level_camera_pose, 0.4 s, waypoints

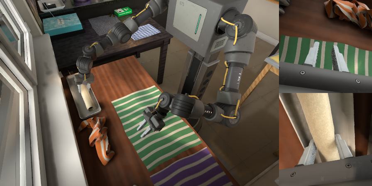R -377 769 691, -26 96 -14, -84 -29 -46, 43. L 3 697 351, -57 76 -30, -46 0 89, 30. Camera 1606, -1 76 65, 100 1 0
R406692423474596486416471454043 L501674338443576470454500589030

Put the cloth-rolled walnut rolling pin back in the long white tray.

R406694423474596486416471454033 L501674338442576471455500589030
